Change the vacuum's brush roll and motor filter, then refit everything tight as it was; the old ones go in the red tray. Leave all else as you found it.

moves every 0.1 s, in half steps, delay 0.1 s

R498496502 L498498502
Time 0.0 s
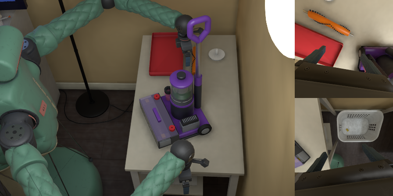C551 R507875449500600500513500401110e417835362 L519874618500600500513500401110e419832695

B503501496
B509502487
L500498500 B516504475
B522505467
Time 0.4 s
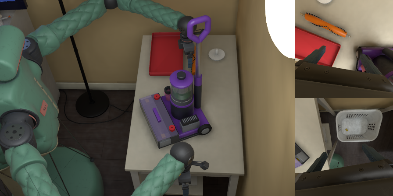C551 R507875443500600500509500400110e414835359 L526873611500600500509500400110e430832692

B524505465
B521504469
B516503476
B509502487
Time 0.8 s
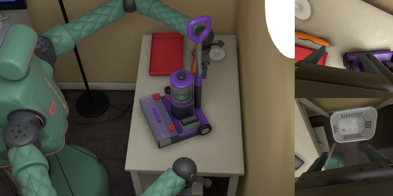C551 R507876429500600500500500400110e406835354 L542874594500600500500500400110e453832684

hold
hold
hold
hold
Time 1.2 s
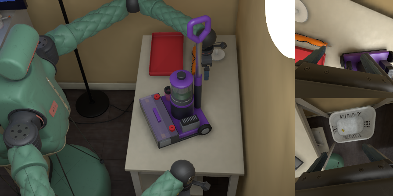C551 R506875428500600500499500400110e405835353 L542873594500600500499500400110e454832684

hold
hold
hold
hold
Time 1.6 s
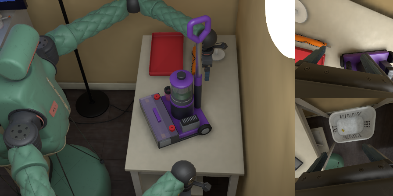C551 R507875428500600500499500400110e405835354 L542874593500600500499500400110e454832684

hold
hold
R498494502 L498496502
R498488502e511496505 L498490502e507498491
R498482502e511488505 L498482502e507490491
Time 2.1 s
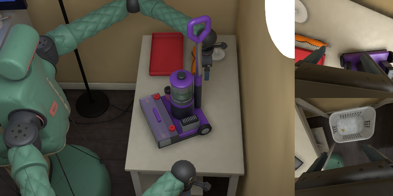C551 R507874428500600500499500400110e405834354 L542873594500600500499500400110e454831684

R498476502e511482505 L498476500e507482491
R498470502e511476505 L496470500e507478491
R498462500e511472507 L498464502e507474491
R498456500e511466505 L498460502e507466489
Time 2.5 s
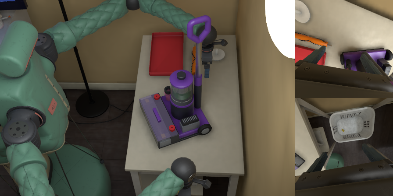C551 R507870428500600500499500400110e405830354 L542868594500600500499500400110e454827684

R498454502e513460507 L498454502e509460491
R498448502e513464507 L498448502e509464489
R498446502e513464507 L498446502e509464489
R498450502e513460507 L498452500e509460489
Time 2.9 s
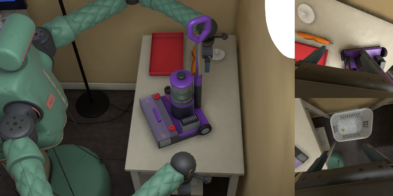C551 R507859428500600500499500400110e405821354 L542858594500600500499500400110e454818684

R496454502e513460507 L498456500e507462491
R496454502e511460507 L498456502e507464489
R498454502e513462507 L496454502e507462491
R498452502e513460507 L498454502e507460491
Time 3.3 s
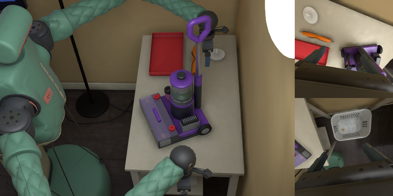C551 R507848428500600500499500400110e405809354 L542847594500600500499500400110e454806684

R498452502e513458507 L498454502e509460489
R498450500e513458507 L498452502e509460489
R498450500e513458507 L498450502e509460489
R498452502e513458507 L498452500e509460489
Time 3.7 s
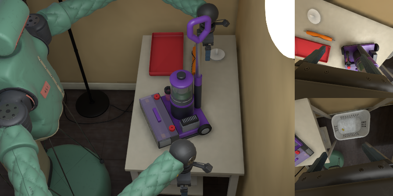C551 R507839428500600500499500400110e405802354 L542838594500600500499500400110e454799684

R498454502e513460507 L496456500e509460489
R498452502e513460507 L496452502e509460489
R496450502e513460507 L498450502e509460489
R496450502e513460507 L498452502e509460489
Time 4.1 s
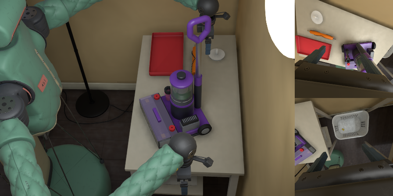C551 R507828428500600500499500400110e405789354 L542827594500600500499500400110e454786684

R498450502e515458506 L498452502e507460489
R498456502e515462506 L498458502e507466489
R498464502e513470507 L496464502e509472489
R498458502e513468507 L498460502e509466489
